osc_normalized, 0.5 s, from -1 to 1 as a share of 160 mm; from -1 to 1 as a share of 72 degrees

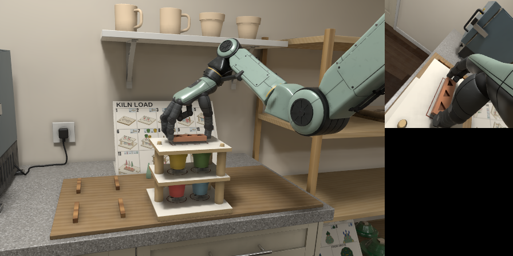R 582 -370 226, 1 1 -100, 87 50 1, 93, tips 19 0 149, 30 113 150, 8 113 150, -14 51 67. Base. Camera 382 491 426, 21 -96 -20, -97 -22 4

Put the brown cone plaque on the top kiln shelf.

[0.000, 0.002, -0.061, 0.000, 0.000, 0.000, -0.36, 0.000, 0.000, 0.000, 0.000, 0.000, 0.000, 0.000, 0.000, 0.000, 0.000, 0.000, 0.000, 0.000, 0.000, 0.000]
